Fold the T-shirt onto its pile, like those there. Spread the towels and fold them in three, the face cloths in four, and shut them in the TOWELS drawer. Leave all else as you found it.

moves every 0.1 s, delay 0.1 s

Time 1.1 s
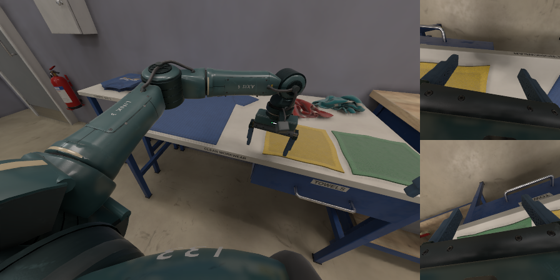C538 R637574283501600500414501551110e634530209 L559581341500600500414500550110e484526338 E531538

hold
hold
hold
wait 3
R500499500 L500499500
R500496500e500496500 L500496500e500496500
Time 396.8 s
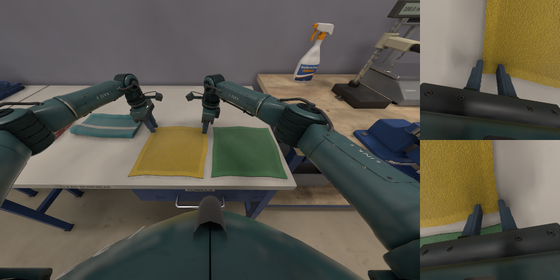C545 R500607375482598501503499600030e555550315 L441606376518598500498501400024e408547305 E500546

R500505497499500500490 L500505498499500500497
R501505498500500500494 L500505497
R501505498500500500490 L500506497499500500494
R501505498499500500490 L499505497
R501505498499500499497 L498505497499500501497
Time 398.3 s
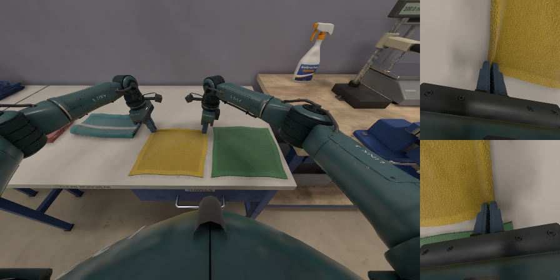C545 R499607372482598501503499600004e559551315 L441606373518598501497501400004e405547303 E500546

hold
hold
R501501499 L498501498498499501500
R501496498498499499500 L498496497498498501500
R501488495 L498488495498498501500
R501481492500498500500 L499481491500498500500
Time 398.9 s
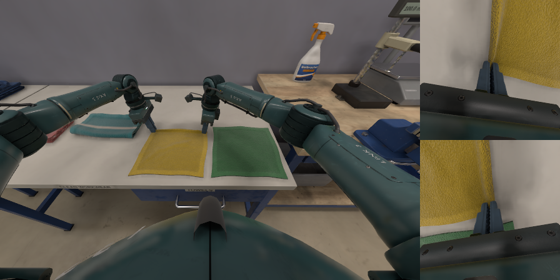C545 R499607371483598500502500600004e559551315 L441606372517599499498500400004e405547303 E500546

R501479487502499500500 L499479487502499500500
R501481482503500499500 L498482482503500500500
R500483478505500499500 L498484479505500500500
R500486477507500499500 L499486477507499500500
R501489475508500500500 L499488476508499500500
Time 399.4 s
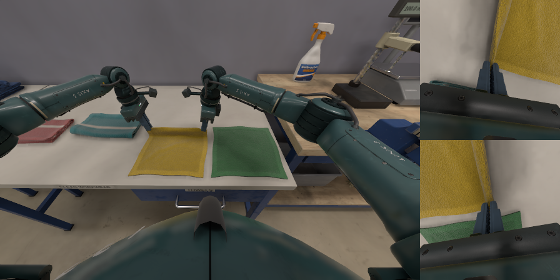C545 R499597364483598504501496600004e568547315 L441596365517598504499504400004e396543296 E500546

R501492474508500500500 L498491474508500500500
R500494473508500500500 L498493474508500500500
R499496473507500499500 L498496474507500500500
R500499473507500499500 L498498474507500501500
R500501473507500500500 L499500473508500501500
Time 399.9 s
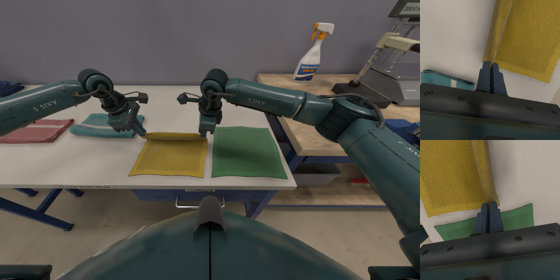C545 R499592350483597519501481598004e579546314 L440592351517597518500518402003e384542283 E500546

R500502473507500500500 L499502472508500500500
R500504474507500499500 L498504473508500500500
R500506474508500499500 L498506474508500500500
R500509474508500500500 L498509475508500500500
R500512477509501499500 L499512477509500500500
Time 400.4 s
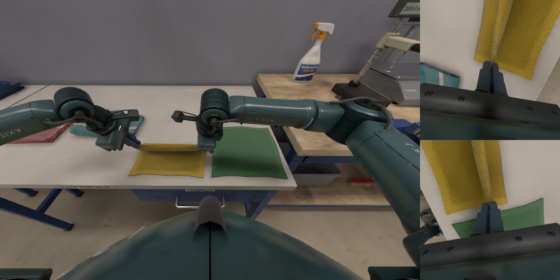C545 R498593336483593533500467594004e583547313 L440593337517593532500533405003e376542268 E500546

R500514480509501499500 L499515479510500500500
R500516483510500499500 L498517483510500500500
R500517488509500500500 L499517487510500500500
R500515493507500500500 L499514492508500500500
R501511496505500500500 L499511496506500500500
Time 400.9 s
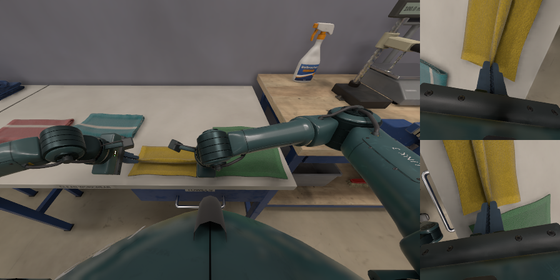C545 R498601326483586549501451587003e581551313 L440601327517586548500548412003e372542255 E500546

R501506498503500499500 L499506499
hold
R500500501
R500500501500500500500
hold
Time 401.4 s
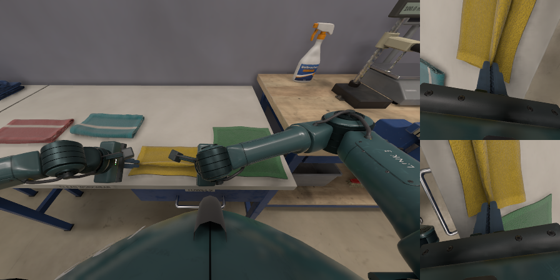C545 R498604325483583553500446584003e580553313 L440604326517584552500553415003e372543252 E500546

hold
hold
R501499501499500500504 L500500500500500501510
R501499501498500500512 L500500501499500501512
R500499501497500500500 L501499501498500500500
R499499500496500500515 L500498501496500500512
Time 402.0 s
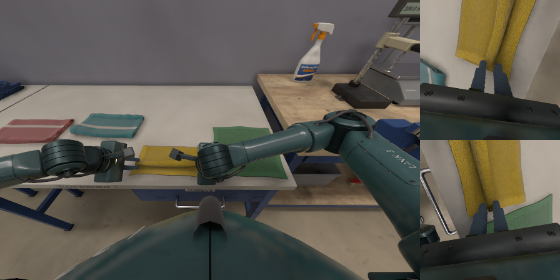C545 R498604325483584551500448585015e581553312 L439604326517584551499552414015e372543253 E500546

R499498500492500500500 L500499501493500500500
R500498500489500500507 L500499500490500500507
R500500497486500500500 L500500497487500500500
R500501494484500500500 L500501494484500500500
R500501491483500500500 L500501491483500500500
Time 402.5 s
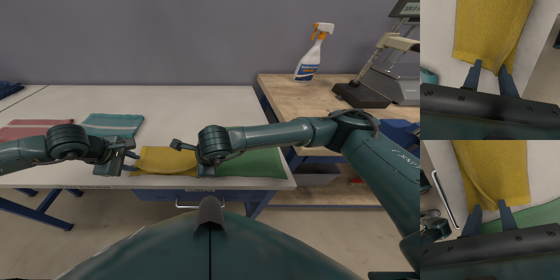C545 R498603324483592534501465594031e582552312 L439603325517592535500536407031e373543257 E500546

R499500488483500500500 L500500489483500500500e504498514
R499500484484500500500 L500501485483500500500e503495512
R500500482484500500500 L500500482484500500500e503498509
R501499482485500500500 L500499482486500501500
R501496484489500500500 L500497483488500501500
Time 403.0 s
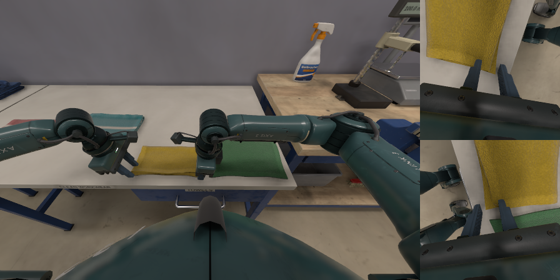C545 R498603316483598505501495600031e582554312 L439603318517598506500506400031e375542264 E500546

R501491490494500500500 L501491490
R502486496499500500500 L502487496
R502484499 L502486499501500500500
R502486500502500500500 L502487500502500500500
R502490500 L502490500
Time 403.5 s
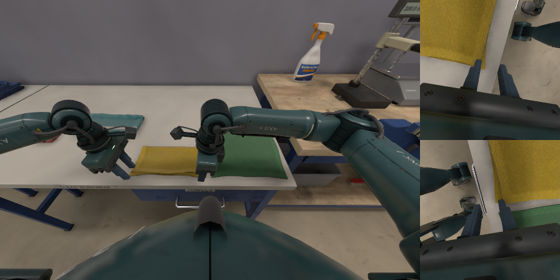C545 R498597312483598498501502600031e583553312 L440598314517599499500499400031e375541265 E500546

R501492500502500500500 L501493500501500500500
L501496500
R500499500
L500500500
hold
R501500501 L501500501
R506498504 L505498504
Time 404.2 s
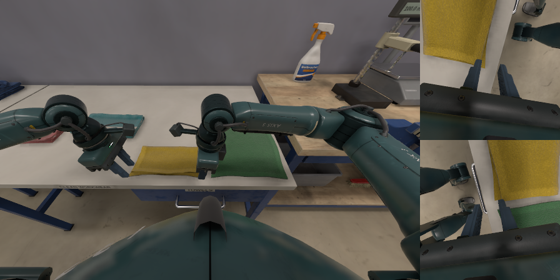C545 R499595312483599501501500600031e583551312 L441595314517599500500500400031e375541265 E500546

R512496509 L511496509
R519494514 L518493514500500499500
R524492519 L523491518
R529491523 L528491522
R532491525 L531491524
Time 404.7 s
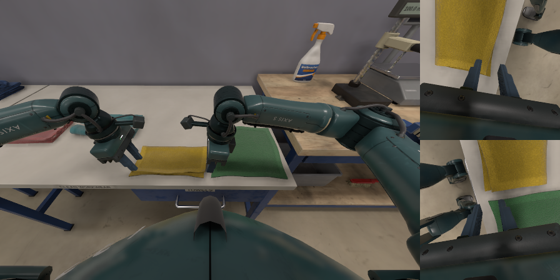C545 R507592318483599500501500600031e590549310 L448592320517598500500500400031e379541274 E500546

R533493526 L532492525e523496535
R534494526 L533493526
R534495526 L533495527500501500500
R533496527 L533496527
R533499528 L533498527
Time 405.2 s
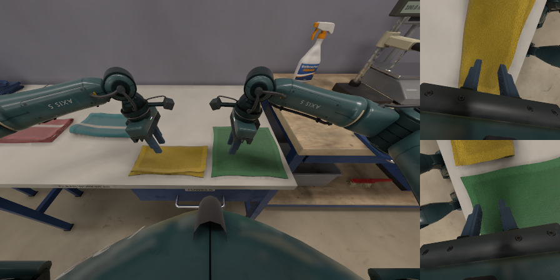C545 R525588332483598500501500600031e603546304 L465588333517598500499500400031e393539293 E500546

R533500528 L533499528
R533501528 L533501528
R533502528 L533502528
R532503529500500499500 L533503528
R532505529 L533504528501501500500
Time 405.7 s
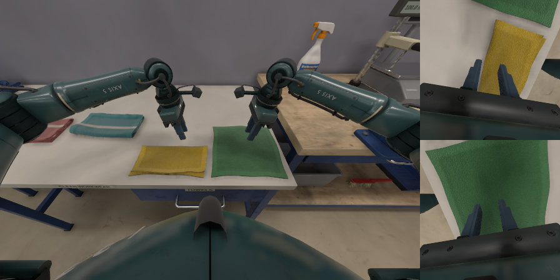C545 R542588347483599500501500600031e609546300 L483587348517598499499500400031e411539307 E500546

R531506529 L532506528501501501500
R531507529501501499500 L532507529
R530508529 L532509529501500501500
R529509528500501499500 L531510528
R527510526500501498500 L528510525501501501500
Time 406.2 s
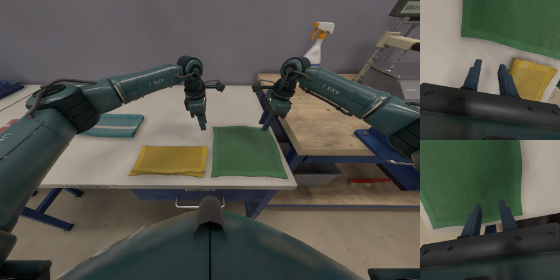C545 R560591362484599500502500600031e609546300 L501591364516599499498500400031e435540315 E500546

R524509523 L525509523
R518508519 L520508519
R513506513 L513506514
R506503506 L506504507
hold
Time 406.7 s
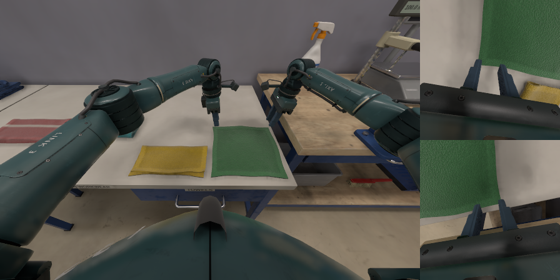C545 R571596373486599499502501600031e605546303 L512595374515599500497500400031e458541315 E500546

R500500500 L500500501500500501500
hold
hold
R499503500 L499503500
R499507500 L499507500
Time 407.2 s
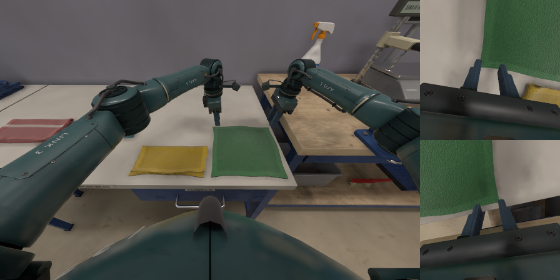C545 R572596374486599500502501600031e605546303 L513595375514599500497500400031e460541315 E500546

R499511501 L499512501
R499514501 L499515501
R498516501501500500500 L499516501
R498515501 L499514501500499500500
R499512501 L499512501
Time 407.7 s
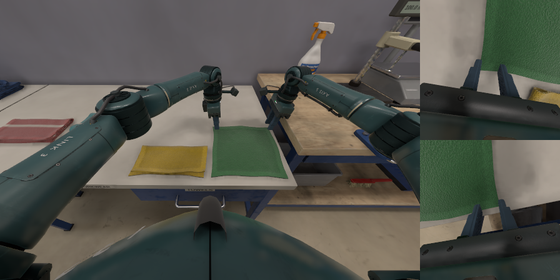C545 R571602374486599500502500600031e604549303 L513601375514599500497500400031e461544315 E500546

R499508500 L499509501
R499504500
L500501500
L500500500500500500497
L500500500500500500496
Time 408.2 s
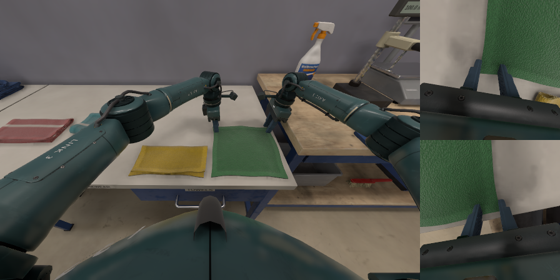C545 R571606374486599501502500600031e604550303 L512605376514599500498500400031e462546315 E500546

hold
L500500500500500500503
hold
hold
hold
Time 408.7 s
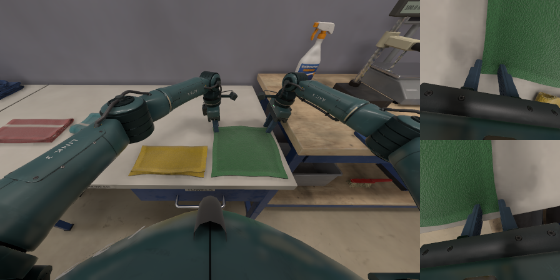C545 R571606374486599501502500600031e604550303 L512605376514599500498500400030e462546315 E500546

R500501500 L500501500
R500503500 L500503500
R500504500 L500504500
R500504500500500500497 L500504500
R501505500 L500505500
R501505500
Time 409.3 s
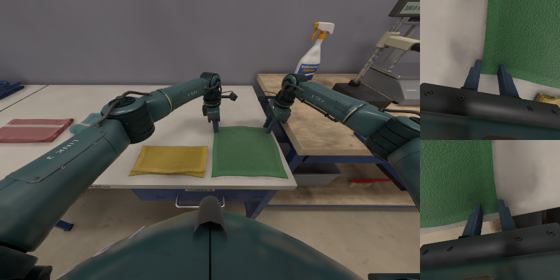C545 R571607374486599501502499600028e604551303 L512606376514599500498500400030e462546315 E500546

hold
hold
R501505500500501499497 L500505499500500500494
R501505499
R500505498500500500494 L500505498500500500490
R500505498 L499505498500500500496
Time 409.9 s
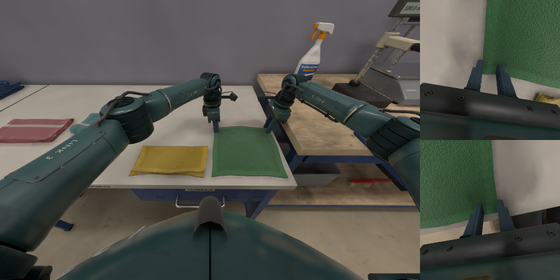C545 R571607374487599501503499600021e604551303 L513606376514599500498501400020e461546315 E500546

R501505498500500500497 L499505498499500500497
L499505497
R501505498499500500494 L500505497499500501490
R501505497
R501505497500500500497 L499506498500500500497
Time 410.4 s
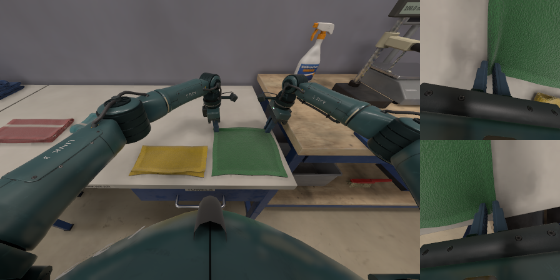C545 R571607373486599501503499600011e605551303 L512606375514599500498500400011e459546315 E500546

R501505497 L499505497
R501505498499500500497 L499505497499500500497
R501505497 L499505497499500501500
L499505497
R501505497 L499505497
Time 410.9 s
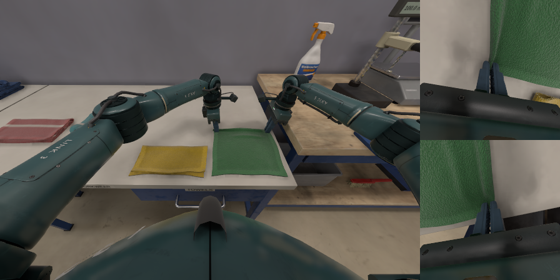C545 R571607372486599501503499600004e606551302 L512606374514599501498501400004e457547315 E500546

hold
R501505498499500499490
L499506499
hold
R501505499500500500500
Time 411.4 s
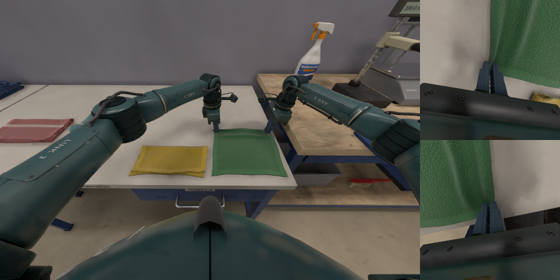C545 R571607372486599501503499600003e606551302 L513606373514599501498501400004e457547315 E500546

hold
hold
hold
R501501498 L499501498
R501495497498499500500 L499495497498499501500
R501487495 L499488495
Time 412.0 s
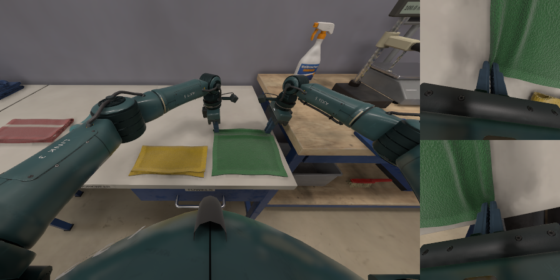C545 R570606371486599501502499600003e607551301 L512605372514599500498500400004e456546315 E500546

R501480492500499500500 L499481491500498500500
R501479486502499499500 L499479486502499500500
R500481481503499499500 L499481481503500500500
R500484478505500500500 L499484478505500500500
R500486476507500500500 L498486476507500500500
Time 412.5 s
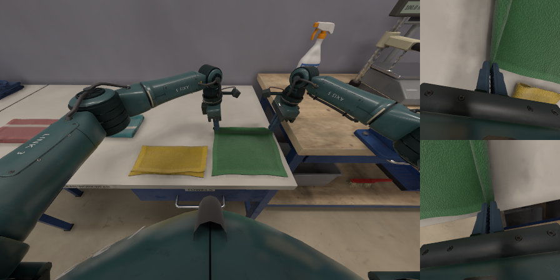C545 R570597364487599503501497600003e612548297 L512596365514599503499503400004e448542316 E500546

R500489474508500500500 L498489474508500500500
R500491473508500500500 L499492474508500500500
R500494474508500500500 L499495474507500500500
R500496473507500500500 L499496473507500500500
R500498473507500500500 L499498473507500500500
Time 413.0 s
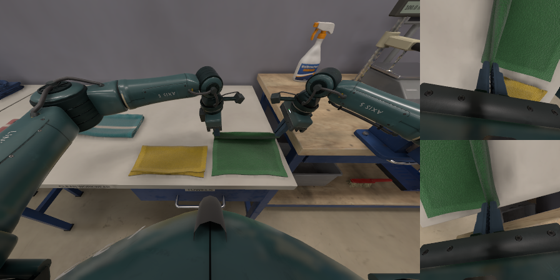C545 R570592350486597518501482598003e625546284 L512591352514597517499518402004e435539315 E500546

R500500472507500500500 L499500473507500500500
R500502473507500500500 L498502473507500501500
R500504473508500500500 L498504473508500501500
R500506474508501499500 L499506474508500500500
R500509475508501499500 L499509475508500500500
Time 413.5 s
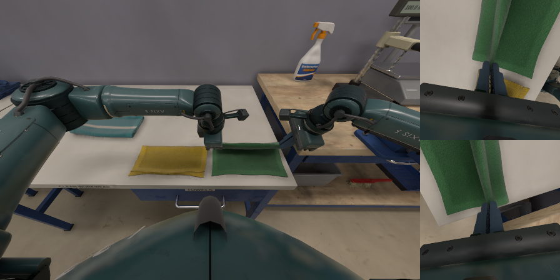C545 R570592336486594531501468595003e633545270 L511592337514594532499532405004e429537314 E500546

R500512476509500500500 L499512476509500500500
R500514478510500500500 L499514478509500500500
R500516483510500500500 L499516483510500500500
R500517488510500500500 L499517488510500501500
R500515493508500500500 L499515492508499501500
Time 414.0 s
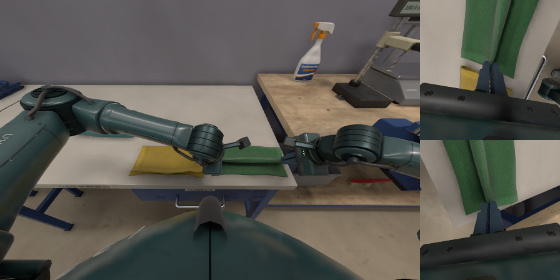C545 R569599325487587547501453588003e638544257 L511599326515587547499548412004e430540314 E500546

R500511495506500500500 L500512496506499500500
R500506498 L500507498
hold
hold
hold
R501500501500501500510 L500499501499500500510
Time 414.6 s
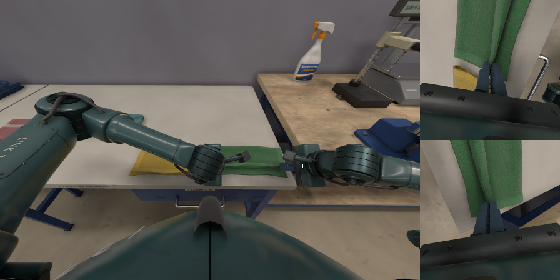C545 R569603323486584553500447585003e638545253 L511603324514584553500554416004e432544314 E500546

R501500501499501500513 L500498501498500500512
R500499500497500500500 L500498501497501500500
R499499500495499500512 L500498501496501500513
R500500501492500500500 L500498501492500500500
R500501500489500500506e497498513 L500499500488500501506
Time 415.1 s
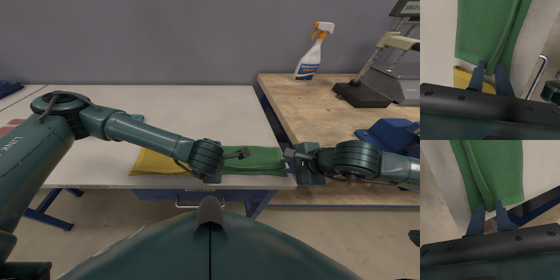C545 R569603323487586549501450587025e638545254 L511602325514586549499550413025e431543314 E500546

R500501497486500500500 L500500497486500501500
R500501494484500500500 L500501494484500500500
R500501490483500500500 L500502490483500500500
R500501487483500500500 L500501488483500500500
R500500484483500500500 L500500484483500500500
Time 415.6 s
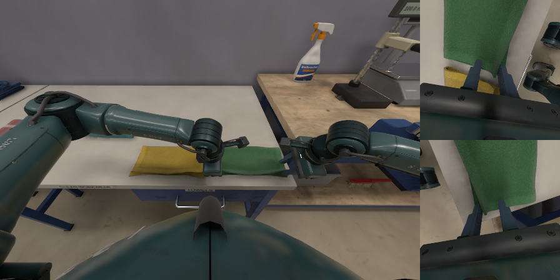C545 R569604321486596526501474597031e636545261 L511603322514596525499525403031e429544313 E500546

R500500482484500500500 L500499481484500500500
R500498482486499500500 L499498481486500500500
R500496483489499500500 L499497484489500500500
R500491489494500500500 L499492489
R500487495 L499487495
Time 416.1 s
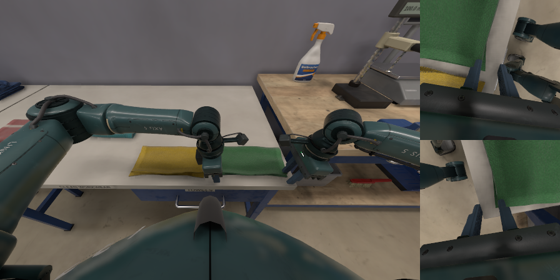C545 R569603312486599499501501600031e635546265 L511602313514599498499498400031e428546313 E500546

R500485499501500500500 L499485499501500500500
R500486500502500499500 L499486501502500500500
R500489500 L499489500502500501500
R500492500501500500500 L499493500
R500496500 L500497500501500500500
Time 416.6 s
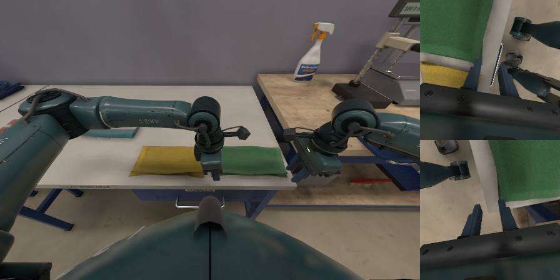C545 R569596311487599499501501600031e635544264 L510596312513599499499499400031e428542313 E500546

L500499500
hold
hold
R500499501500503500500 L499499501500497500500
R500498502500506500503 L497497503500494500503
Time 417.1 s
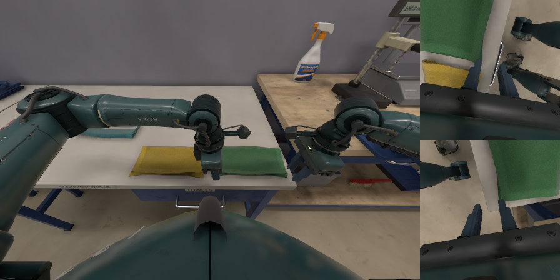C545 R569595311486599500501500600031e636544264 L510595312513599500499500400031e428542313 E500546

R500496504501510500500 L496496504500490500500
R499495506501512501500 L495496505500488499500e493494498
R499494506500514501500 L495495506500485499500
R499495506500516500500 L494495507500483500500
R499496507500517500500 L493496507500483500500
